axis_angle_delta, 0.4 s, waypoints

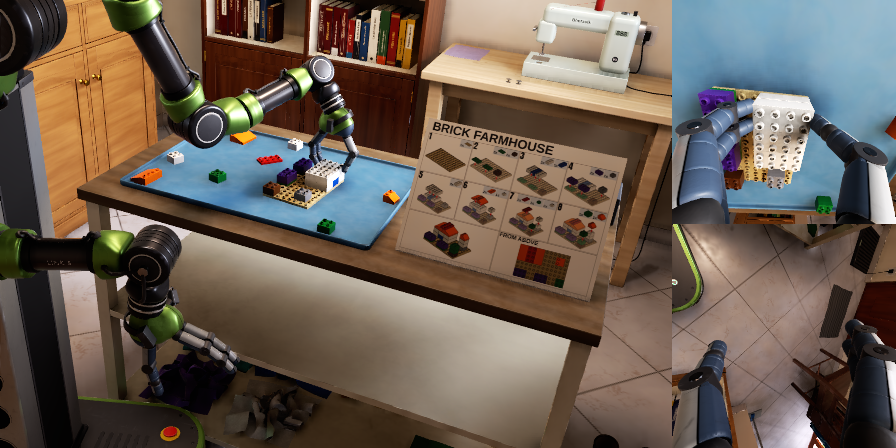R 306 -228 1, 52 -2 -86, 86 -3 52, 126, tips 0 -75 146, 12 74 147, -12 74 147. L 488 551 54, -3 1 -100, 91 -41 -3, 57, tips 0 36 144, 12 -38 146, -12 -39 146. Base. Camera 541 -1130 817, -2 87 -49, 100 6 7

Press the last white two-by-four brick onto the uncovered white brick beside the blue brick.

right position: 0.1 0.1 0.0; rotation: -0.69 0.72 0.01 0.1; index: 0.0 0.0 0.0; middle: 0.0 0.0 0.0
left position: -0.1 -0.1 -1.5; rotation: -0.01 1.00 0.05 0.9; gripper: 4.2; thumb: 0.0 -3.1 -0.9; index: 0.0 2.7 -0.6; middle: 0.0 2.7 -0.6
base: 0.0 0.0 0.0
